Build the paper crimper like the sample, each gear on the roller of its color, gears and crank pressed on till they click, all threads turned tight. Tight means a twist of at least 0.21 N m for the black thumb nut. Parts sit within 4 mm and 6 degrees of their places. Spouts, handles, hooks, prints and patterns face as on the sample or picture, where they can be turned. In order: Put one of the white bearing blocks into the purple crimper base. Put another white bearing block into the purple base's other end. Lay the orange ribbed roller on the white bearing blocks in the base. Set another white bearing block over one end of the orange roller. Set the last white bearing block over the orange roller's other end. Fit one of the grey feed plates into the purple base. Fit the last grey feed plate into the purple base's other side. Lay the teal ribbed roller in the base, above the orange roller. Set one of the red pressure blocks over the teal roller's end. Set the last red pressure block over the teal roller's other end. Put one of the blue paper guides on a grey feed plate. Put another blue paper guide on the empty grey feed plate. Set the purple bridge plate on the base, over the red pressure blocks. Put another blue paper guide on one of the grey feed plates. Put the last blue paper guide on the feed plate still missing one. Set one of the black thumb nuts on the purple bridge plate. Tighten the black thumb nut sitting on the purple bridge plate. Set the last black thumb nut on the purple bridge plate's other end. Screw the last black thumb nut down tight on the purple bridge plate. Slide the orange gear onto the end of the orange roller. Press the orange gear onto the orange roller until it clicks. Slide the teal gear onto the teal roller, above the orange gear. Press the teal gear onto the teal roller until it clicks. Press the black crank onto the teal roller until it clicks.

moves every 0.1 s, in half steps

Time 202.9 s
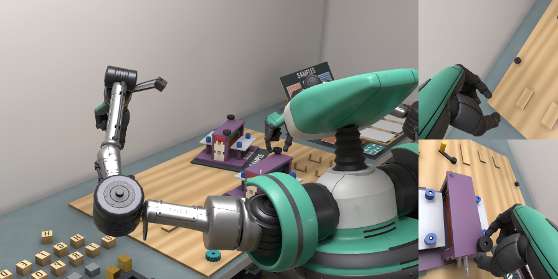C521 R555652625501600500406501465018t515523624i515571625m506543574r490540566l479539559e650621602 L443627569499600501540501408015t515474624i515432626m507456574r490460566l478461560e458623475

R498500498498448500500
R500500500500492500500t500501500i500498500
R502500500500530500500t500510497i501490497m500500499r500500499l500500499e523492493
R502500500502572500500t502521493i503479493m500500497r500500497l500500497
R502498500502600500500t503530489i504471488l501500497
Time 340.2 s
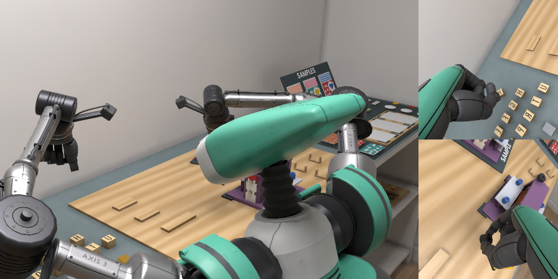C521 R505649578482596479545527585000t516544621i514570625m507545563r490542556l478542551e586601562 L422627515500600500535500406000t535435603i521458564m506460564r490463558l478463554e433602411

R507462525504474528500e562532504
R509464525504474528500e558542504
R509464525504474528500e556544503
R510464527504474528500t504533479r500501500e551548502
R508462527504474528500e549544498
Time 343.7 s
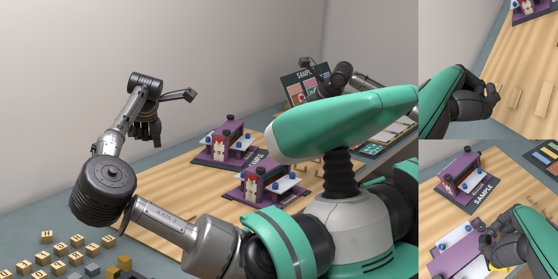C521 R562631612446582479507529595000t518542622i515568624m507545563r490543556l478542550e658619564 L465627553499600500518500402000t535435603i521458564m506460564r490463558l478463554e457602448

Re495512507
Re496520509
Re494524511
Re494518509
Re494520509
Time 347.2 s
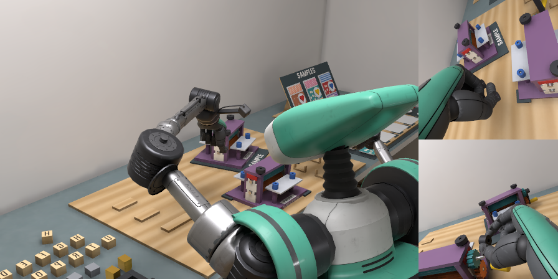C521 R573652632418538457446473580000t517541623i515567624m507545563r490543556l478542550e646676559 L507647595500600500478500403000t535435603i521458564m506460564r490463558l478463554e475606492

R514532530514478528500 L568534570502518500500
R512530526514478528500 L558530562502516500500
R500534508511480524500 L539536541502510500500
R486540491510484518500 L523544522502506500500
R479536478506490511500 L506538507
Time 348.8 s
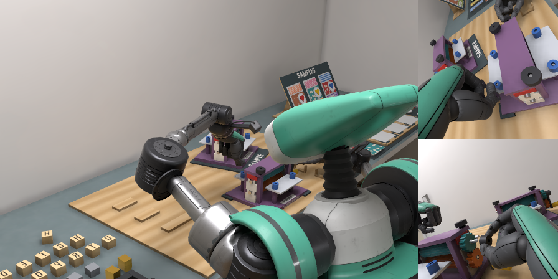C521 R571664632420524445442451564000t515541623i515567624m507545563r490543556l478542550e632680563 L519657595499600501459501409000t535435603i521458564m506460564r490463558l478463554e475612496

L495524405498516500500e442496434
R500498500 L497542417498514498500e452508445
L504546442498512498500
L516540468498510500500
L527528503
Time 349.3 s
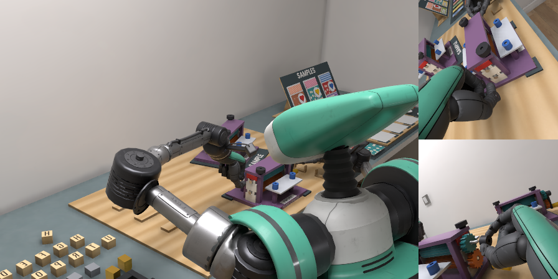C521 R571664632420524445441450564000t515541623i515567624m507545563r490543556l478542550e632680563 L519666578499600501449500414000t535435603i521458564m506460564r490463558l478463554e465613485

L533510530
L527500533
L519498523
hold
hold
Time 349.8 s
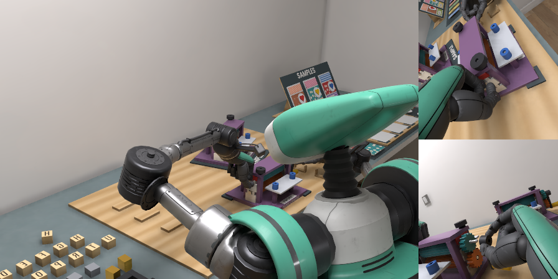C521 R571664632420524445442451564000t515541623i515567624m507545563r490543556l478542550e632680563 L525667583499600500448500414000t535435603i521458564m506460564r490463558l478463554e469614491

L500500500
hold
hold
R498498500501498496500
R496496499502494491500
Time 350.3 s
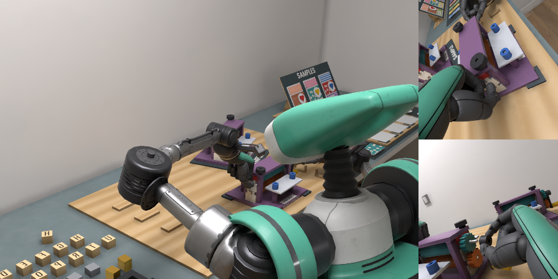C521 R571664633420525445441451564000t515541623i515567624m507545563r490543556l478542550e632680563 L525667584499600500448500414000t535435603i521458564m506460564r490463558l478463554e469615491

R494494499503492487500
R492494500503492485500
R492494500501494487500
R493496495500496490500
R493498493
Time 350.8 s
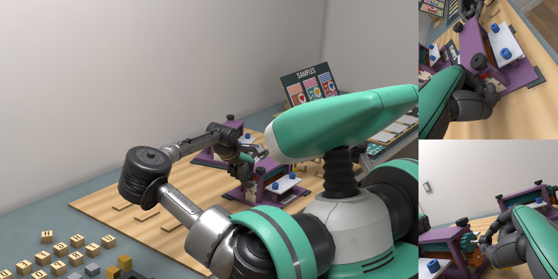C521 R569664632427534441432457560000t515541623i515567624m507545563r490543556l478542550e632676566 L525667584499600500448500414000t535435603i521458564m506460564r490463558l478463554e469614491

R494498491
R494500489
R492500489
R492498491
R492498491
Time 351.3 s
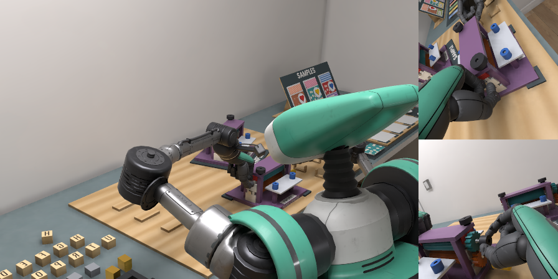C521 R567664630427534441432457559000t515541623i515567624m507545563r490543556l478542550e632677565 L525667584499600500448500414000t535435603i521458564m506460564r490463558l478463554e469614491

R494498491
R494500491
hold
hold
R500498498
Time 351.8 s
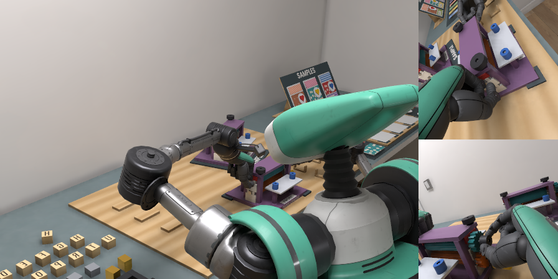C521 R566664629427534441432457559000t515541623i515567624m507545563r490543556l478542550e633678564 L525667584499600500448500414000t535435603i521458564m506460564r490463558l478463554e469614491

hold
hold
R497498495 L502498502
R496498489 L503498504
R493498485 L505500503
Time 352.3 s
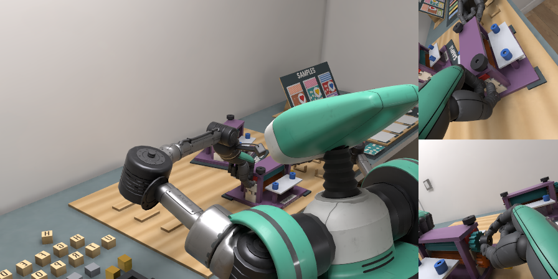C521 R566663628427534441432458560000t514541622i515567624m507545563r490543556l478542550e633679563 L526667584499600500448500414000t535435603i521458564m506460564r490463558l478463554e470615492

R490496484 L503500504
R488496480 L503498504
R487496476 L503496504
R485498475t508534480i513445464 L505496503
R485498475502496502500t511539472i511448470 L505496505i500499500
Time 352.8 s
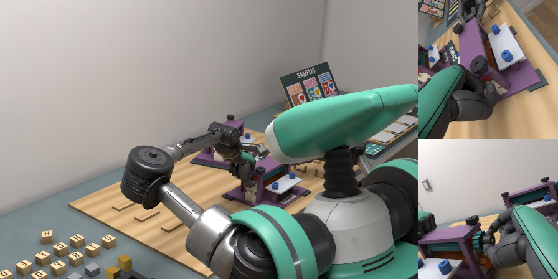C521 R566663626426534442433458561000t510543621i515569623m507545563r490543556l478542550e634680562 L526667585499600501448500414000t535435603i521459563m506460563r490463558l478463554e470615492

R483498475 Li500499501e507496507
hold
Lm500499502
L505496503498500500500
R483498479 Lm500499503
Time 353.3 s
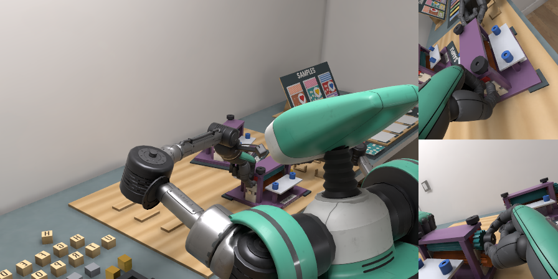C521 R566663626425534443434457562000t510546620i514572623m507545563r490543556l478542550e635681561 L526667585500600502448501414000t535435603i520459562m505460563r490463558l478463554e470615492

R485498485 L502496502i500498503
R488500492t509529483i509456482 L502496500m500498503
R492500500t503510496i502484497 L500498500498500500500
R495502503t500499500i500501500 L500498500i501499502
R497502505 L500498500
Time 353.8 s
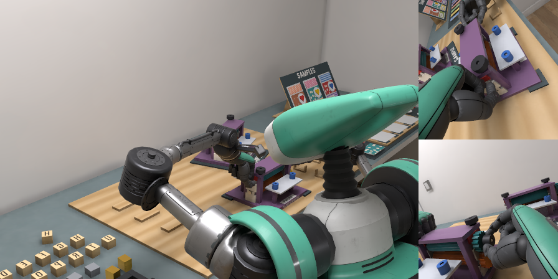C521 R566663627426534441433457560001t510542621i514570624m507545563r490543556l478542550e633680563 L526667585501600502448502414000t535435602i520457564m505459565r490463558l478463554e470615492

R499502506t500501499i500504500 L500500498
Rt500500499i500503500 L500500500500500500500
Rt501495500i500505501m500499502r500499501l500499501 L500500500
Rt503485502m500499505r500499502l501497503 Li500501500m500501499
Rt505479503m500498507r500498506l500499504
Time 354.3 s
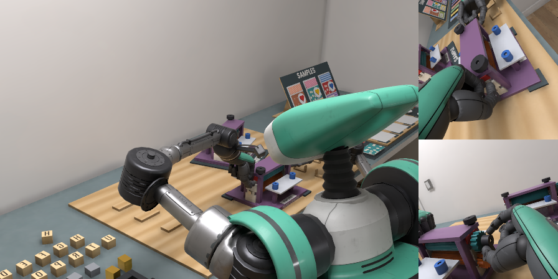C521 R566663628427534441432457559010t511536622i514577625m507544565r490542557l478541552e632679564 L526667585501600502448502414000t535435602i521457565m505459565r490463558l478463554e469615492

Rt504485503i501499501m500499507r500499504l501498504 Li499501499m500501499
Rt502494501m500500506r500499507l501499505
R502500500i500497500 Lm500500499
Ri500496500l500501503
R502498500r500500502l500500502
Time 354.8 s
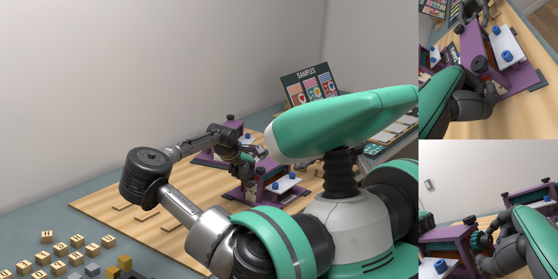C521 R566664628427534441432457559022t515522624i515575625m507544574r490541565l479539558e632679564 L526667585501600502448502414000t535435602i520458564m506460564r490463558l478463554e470615492

hold
R500498500i500499500
hold
R505500505 L494498493
R513500516500500498500 L486498482
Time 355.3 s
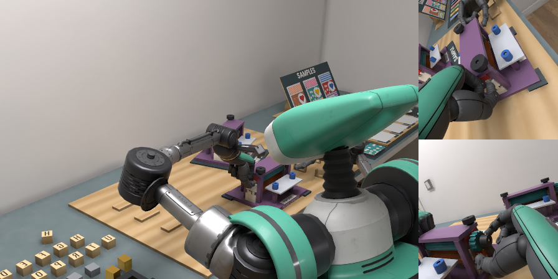C521 R567664629427534441432457559021t515522624i515573625m507544574r490540566l479539559e632679564 L525667584500600502448502414000t535435602i520458564m506460564r490463558l478463554e469615491

R528496535t500493500i500506500 L475496466e477490466
R544492554 L463492450
R553478560500500500500 L467472448
R556460552t500497500i500502500 L484446460
R549450539 L503422477
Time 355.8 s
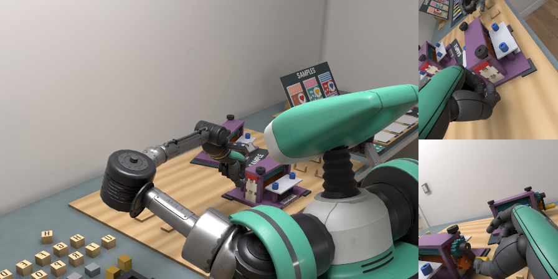C521 R578658641427534441432457559031t515515624i515579625m507544574r490540566l479539559e629664574 L519660574501600502448502414000t535435602i520458564m506460564r490463558l478463554e463612481

R536458525 L516412487e511462492
R519474514 L516422490
R507490507 L513442493
L507466496
L504484499
